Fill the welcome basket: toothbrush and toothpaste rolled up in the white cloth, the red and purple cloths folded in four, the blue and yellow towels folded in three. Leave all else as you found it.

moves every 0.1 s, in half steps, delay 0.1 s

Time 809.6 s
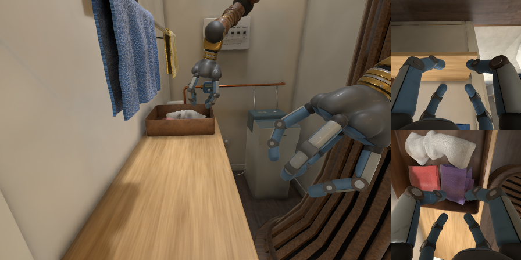C521 R501551466475597500568517428068t500456679i543500679m500543679r457500679e566443550 L548554330442581501557541429070t500545679i545500679m500455679r455500679e681465294

R446524514499500514500t500498500i503500500r497500500
R449526512501500515500t500498500m500502500
R453526511502500513500t500498500i502500500m500502500r498500500
R460524508500500510500
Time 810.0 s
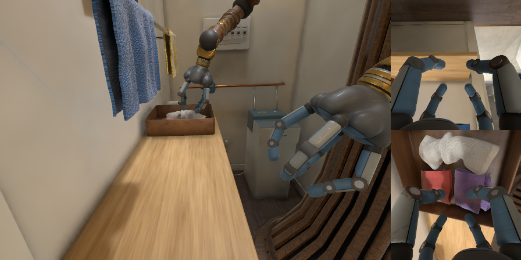C521 R491557469468595501566523429072t500454679i546500679m500546679r454500679e565446547 L548554331442581501557541429070t500545679i545500679m500455679r455500679e681465294

R466522507498500508500t500499500m500502500
R470522506i501500500r499500500
R473522505501500504500t500499500i502500500r498500500
R479522502
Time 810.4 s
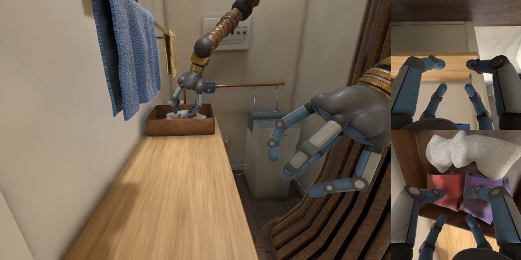C521 R483562470464593501565526429075t500453679i547500679m500547679r453500679e563448544 L548554331442581501557541429070t500545679i545500679m500455679r455500679e681465294

R487520502i501500500r499500500
R494518501500500502500
R498518500
R500518500
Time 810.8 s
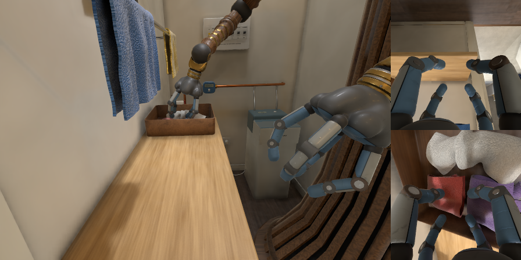C521 R481567471463593501565526429075t500453679i548500679m500547679r452500679e562451542 L548554330442581501557541429070t500545679i545500679m500455679r455500679e681465294

R502516500
R502514500
R502510500
R504504499
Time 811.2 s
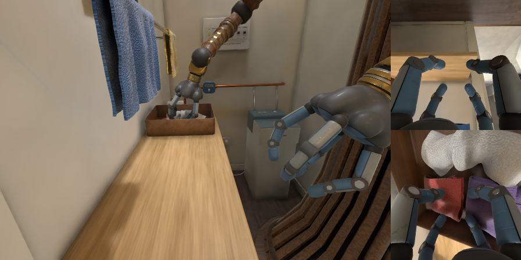C521 R481570471463593501565526429075t500453679i548500679m500547679r452500679e563452541 L548554331442581501557541429070t500545679i545500679m500455679r455500679e681465294

R506500499
R510498500
R515498499
R515500499
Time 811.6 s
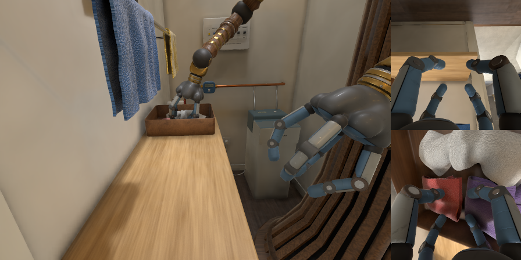C521 R482570471463593501565526429075t500453679i548500679m500547679r452500679e564453541 L548554331442581501557541429070t500545679i545500679m500455679r455500679e681465294

R514500501
R516498501
R516498499
R516498499
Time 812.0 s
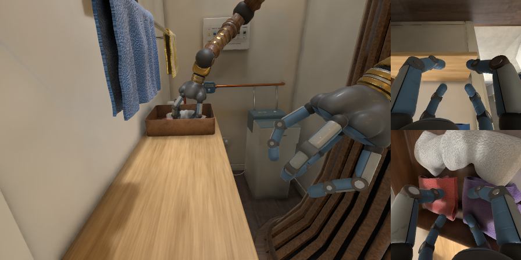C521 R486571471463593501565526429075t500453679i548500679m500547679r452500679e566453542 L548554331442581501557541429070t500545679i545500679m500455679r455500679e681465294

R516500499
R512500500
R510498500
R506498499
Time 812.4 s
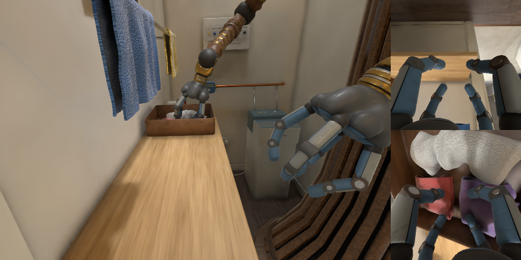C521 R488571471463593501565526429075t500453679i548500679m500547679r452500679e567453543 L548554331442581501557541429070t500545679i545500679m500455679r455500679e681465294

hold
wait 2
R502494500
R502488500
R502482500
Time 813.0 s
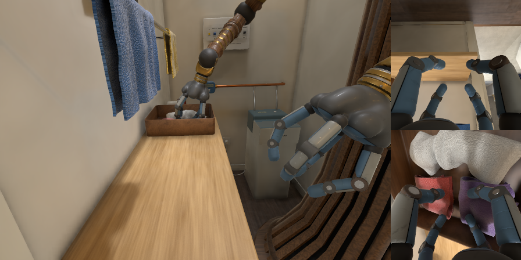C521 R488570471463593501565526429075t500453679i548500679m500547679r452500679e567453543 L548554331442581501557541429070t500545679i545500679m500455679r455500679e681465294

R502478498500500502500
R502474498
R502472498t500501500i499500500m500498500r501500500
R511470498499500496500m500499500
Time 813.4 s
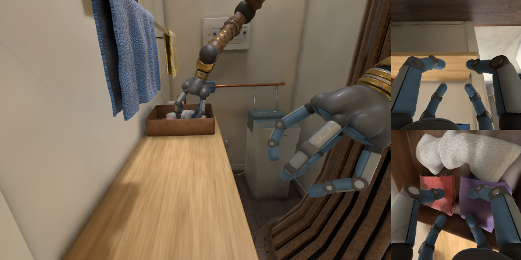C521 R488564470462593500565527429075t500453679i548500679m500547679r452500679e567450546 L548554331442581501557541429070t500545679i545500679m500455679r455500679e681465294

R524468495500500492500t500502500i498500500m500499500r502500500
R532466492500500490500t500503500i495500499m500495499r505500499
R539464489500500488500t500501500i498500500m500499500r502500500
R541466490500500488500
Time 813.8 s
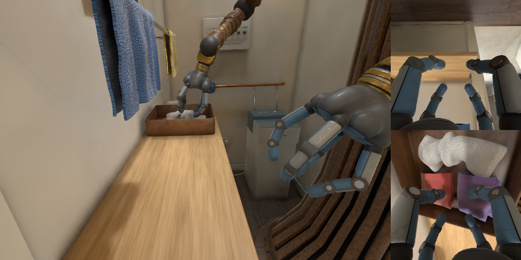C521 R495557469469595500566522428069t500455679i544500678m500544679r456500679e566445548 L548554331442581501557541429070t500545679i545500679m500455679r455500679e681465294

R541468490500500488500t500500501m500501500
R539470489500500490500t500501500
R537472487500500490500i499500500m500499500r501500500
R533476488500500492500
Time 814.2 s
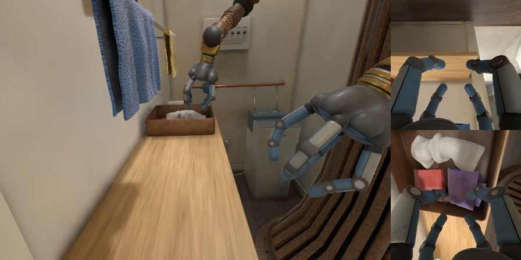C521 R503551467476597500568517428069t500456679i545500679m500545679r455500679e566441551 L548554331442581501557541429070t500545679i545500679m500455679r455500679e681465294

R524482491501500494500
R513490495
hold
hold
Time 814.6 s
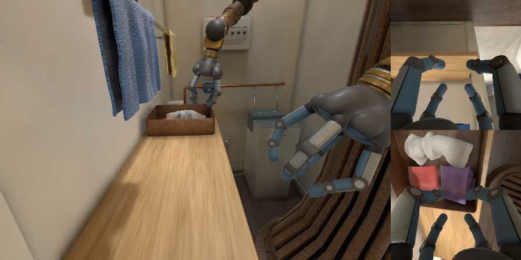C521 R507548465479598501568515429068t500456679i544500679m500544679r456500679e565441551 L548554330442581501557541429070t500545679i545500679m500455679r455500679e681465294

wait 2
R502498500
L502498498
Re503508505 Le502508498
Re503514507 L502498500e503518496
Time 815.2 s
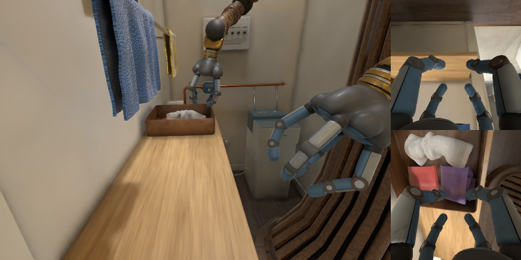C521 R507548465479598501568515429068t500456679i544500679m500544679r456500679e565441551 L548554330442581501557541429070t500545679i545500679m500455679r455500679e681465294

Re498516508 Le504522493
R502496498e496516509 Le504524493
Re496518509 Le504528493
Re496518509 Le504528491
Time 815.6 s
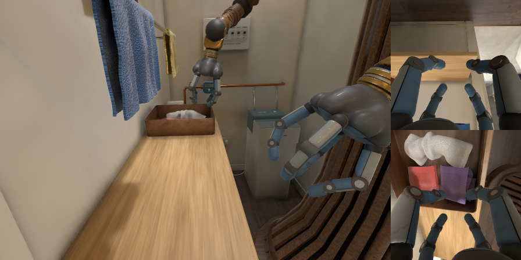C521 R507548465479598500568515428068t500456679i544500679m500544679r456500679e565445553 L548554331442581501557541429070t500545679i545500679m500455679r455500679e682471292

Re496516509 Le504528493
Re496516507 Le503526495
R502500500e497514505 Le501524494
Re497510504 L502502498e501518494
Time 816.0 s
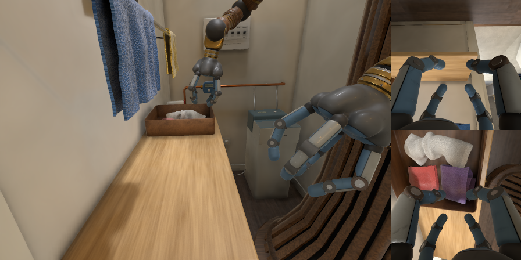C521 R507548465479598500568515428068t500456679i544500679m500544679r456500679e564449554 L548553331442581501557541429070t500545679i545500679m500455679r455500679e683476291

Le500512498
hold
hold
hold
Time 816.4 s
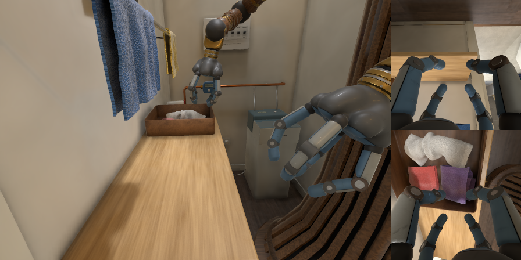C521 R507548465479598501568515428068t500456679i544500679m500544679r456500679e564449555 L548554330442581501557541429070t500545679i545500679m500455679r455500679e683477290

R505498485497506504500t500501500i499500500r501500500 L498498498500500502500t500499499i497500499m500502499r503500499
R508496469494512507500i499500500 L493498496t500495499i492500498m500507498r508500498
R511494457494516511500t500503499i495500499m500495499r505500499 L489498494497500504500t500499500i498500500m500502500r502500500
R510494449493520513500t500501500i499500500m500498500r501500500 L487496493497498505500t500496499i494500498m500506498r506500498
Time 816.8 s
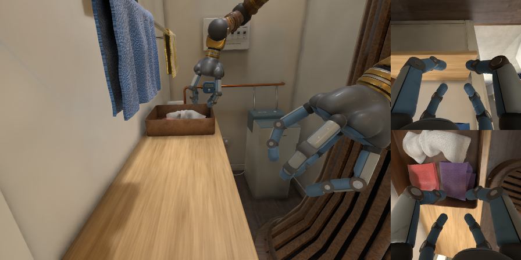C521 R508547458473596499560516421064t500458678i541500678m500542679r459500678e566455553 L545553329440580500556541428064t500542678i540500678m500459678r460500678e683478291

R513494444493522515500t500503499i497500499m500496499r503500499 L485494493499498506500t500501501i501500501m500499501r499500501
R515494438490524518500t500501500i500500501m500500501r500500501 L483494494499498506500t500497499i496500499m500504499r504500499
R513494433488526520500t500502499i497500499m500497499r503500499 L481494494498498508500t500500501i503500502m500498502r497500502
R514492431486526520500t500500501i500500501m500500501r500500501 L481494492498498510500t500499500i498500500m500502500r502500500
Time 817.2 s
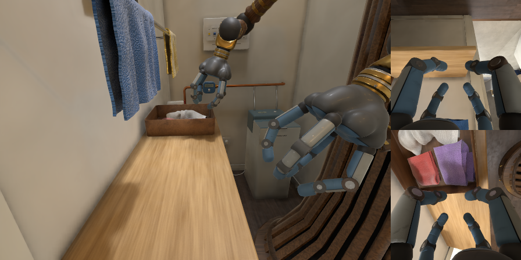C521 R510546446462593498544516412061t500459678i540500679m500540679r460500679e569469545 L541552328437577498555543429060t500540678i539500678m500461678r461500678e682480293

R514492431484526519500t500501500i497500499m500496499r503500499 L479494494498498510500t500501501i502500501m500498501r498500501
R512494433484526519500t500500501i500500501m500500501r500500501 L478494496498498510500t500499500i497500499m500503499r503500499
R509494436483524521500e531570447 L478494496498498510500t500495499i493500498m500507498r507500498
R508494438483524521500t500501500m500501500e533564449 L478494498498498510500t500501500i500501500m500499500r500500501
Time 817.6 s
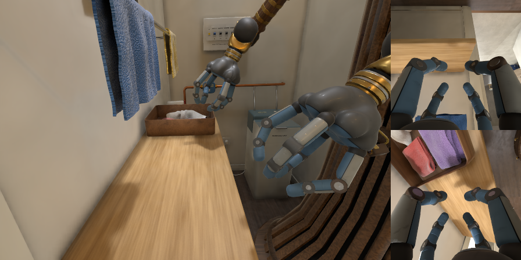C521 R511544429447584496521508403060t500460679i540500679m500539679r460500679e574484534 L535551327431572496553546429054t500538678i535500677m500464677r465500677e682483296

R507496444482522519500t500501500e530554453 L480494500498498510500t500498499i497500499m500502499r503500499
R504498448482520519500i499500500m500499500r501500500 L479494502498498512500t500500501i503500502m500497502r497500501
R504498450480520520500t500503499i494500498m500494498r506500498 L479494502497498514500t500498500i498500500m500502500r503500499
R504496450478522520500t500502500i498500500m500499500r502500500 L477492502499498514500t500500501i502500501m500499501r498500501
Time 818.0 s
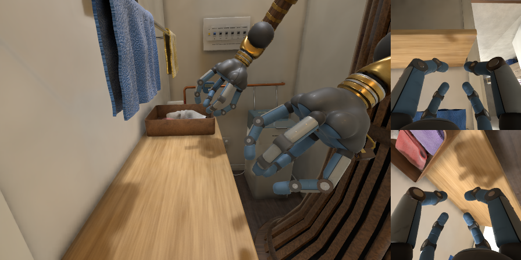C521 R511543417434575494504495400055t500462678i537500678m500536678r463500678e580495524 L530549327425566494549550429056t500538678i536500678m500463678r464500678e681486301

R504498452478520520500t500503499i496500499m500497499r504500499 L478494500499498514500t500499500i498500500m500502500r501500500
R502498451478518520500t500501501i500500501m500501501r500500501 L476494499499498516500t500496499i494500498m500506498r506500498
R502498451475518522500t500502500i497500499m500497500r503500499 L475494501498498518500t500499500i499500500m500501500r501500500
R504498452475518522500t500500501i500500501m500500501r500500501 L475496501498498518500t500496499i495500499m500504499r505500499
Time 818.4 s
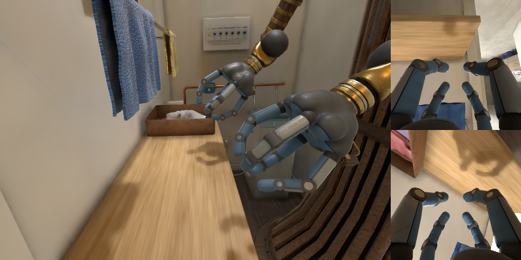C521 R510543407424564492493480402053t500464679i536500679m500536678r464500679e587503514 L525548327418557492545555429050t500536678i533500677m500466677r467500677e682490308

R503498456475516522500 L475492501498498520500t500501500i501500501m500498501r498500501
R501498455475514522500t500501500i500500501m501500500r500499500 L475494503498498520500t500497499i496500499m500503499r503500499
R501498455477512524500t500501500e507516465 L475492503498500522500t500501501i501500501m500498501r498500501
R501498455479510524500i498500499r502500499e493510466 L475492501500500522500t500498500i497500499m500503499r503500499
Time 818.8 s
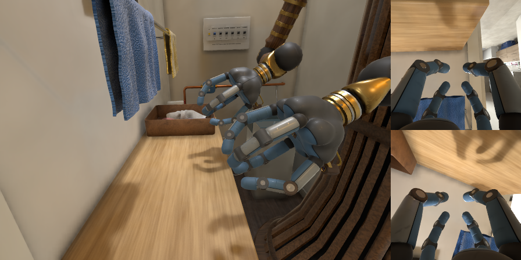C521 R510542397413549492486460409051t500465679i535500679m500535679r465500679e590508505 L518546327411544491537560429048t500534678i531500678m500467677r468500677e682494319

R500498457481508525500t500501500i499500499m500499500r501500500e493510464 L475492501500500522500t500502501i502500501m500498501r498500501
R500496457481506525500t500502500i499500500e496512460 L473490501502500523500t500497499i496500499m500504499r503500499
R497494456482506527500t500503499i495500499m499496499r503500499e503516454 L475490501501500525500t500499501i503500502m500499502r498500502
R491494453484506529500t500501500i499500500m499498500r501500500 L475488501500502529500t500498500i498500500m500502500r501500500
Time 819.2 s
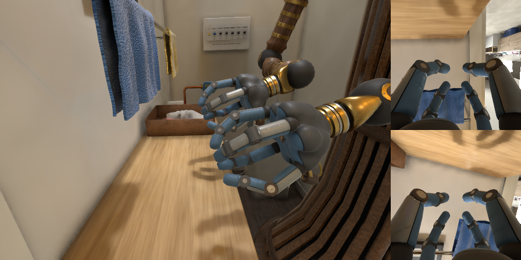C521 R508541387405530491490446417048t500467679i533500679m500534678r466500678e590511496 L512544327404527491526566429046t500533678i530500678m500468678r468500678e680498334

R487494453483506531500t500503499i497500499m500497499r504500499 L473486501500504531500t500500501i503500501m500499501r499500501
R486494458485506532500t500500501i501500501m500500501r500500501 L475486501500504529500
R493496476492502519500 L486490499500502518500r499500501
Le493504507
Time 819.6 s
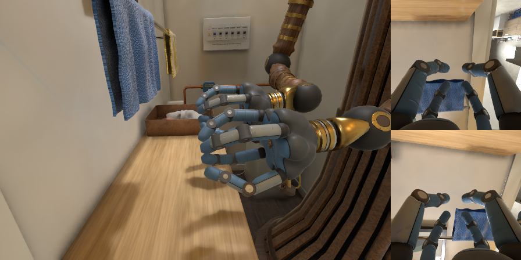C521 R505539378401510493499437423046t500467679i532500679m500533679r468500679e594515484 L506541327401509493511570429046t500533679i533500679m500467679r467500679e673503350

R502498502
R499498496497500505500 L497496504501500506500t500499500i499500500r501500500e495504495
R487494481492504519500 L485490501500502518500e473514515
R480490469490504531500t500501500i499500500m500499500r501500500 L475486501500504529500t500498499i498500499m500501499r502500499
